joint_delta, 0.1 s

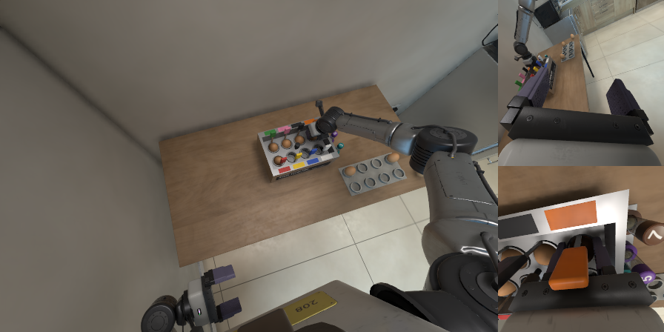R joints 47 53 -84 69 66 -42 -150, 524 -455 106, 24 -2 -97, -7 -100 0, 38. L joints -45 3 -2 139 81 -92 60, 112 65 311, -8 -98 -18, -82 16 -54, 94. Torso joints 559. Base. Camera 211 -20 901, 32 -12 -94, -36 -93 0

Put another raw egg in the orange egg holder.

R498497500494501502498510
